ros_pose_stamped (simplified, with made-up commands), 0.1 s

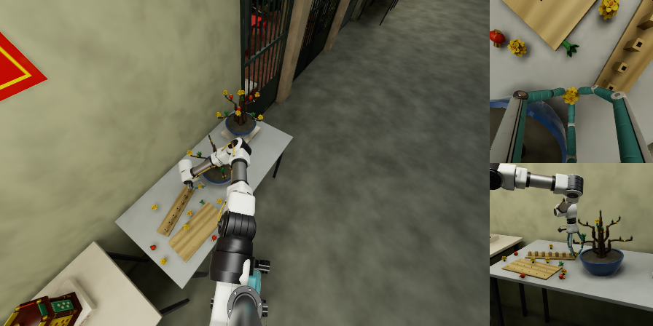R 365 -579 73, -6 -5 -100, 94 -34 -4, 31, tips 0 -22 198, 20 11 199, -18 11 199. Base. Head -83 58. Camera -18 -82 1255, 6 -52 -85, -99 -12 0
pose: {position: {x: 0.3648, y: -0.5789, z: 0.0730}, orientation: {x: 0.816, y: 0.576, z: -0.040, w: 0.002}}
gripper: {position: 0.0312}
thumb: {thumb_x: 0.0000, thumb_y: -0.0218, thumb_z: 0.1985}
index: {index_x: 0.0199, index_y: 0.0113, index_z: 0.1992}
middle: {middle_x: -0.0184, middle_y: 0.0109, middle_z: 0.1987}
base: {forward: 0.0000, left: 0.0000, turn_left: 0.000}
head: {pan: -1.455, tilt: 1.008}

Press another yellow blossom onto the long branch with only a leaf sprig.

pose: {position: {x: 0.3342, y: -0.5337, z: 0.1056}, orientation: {x: 0.868, y: 0.495, z: -0.034, w: -0.004}}
gripper: {position: 0.0164}
thumb: {thumb_x: 0.0000, thumb_y: -0.0152, thumb_z: 0.1967}
index: {index_x: 0.0079, index_y: 0.0043, index_z: 0.1952}
middle: {middle_x: -0.0082, middle_y: 0.0063, middle_z: 0.1958}
head: {pan: -1.454, tilt: 1.008}
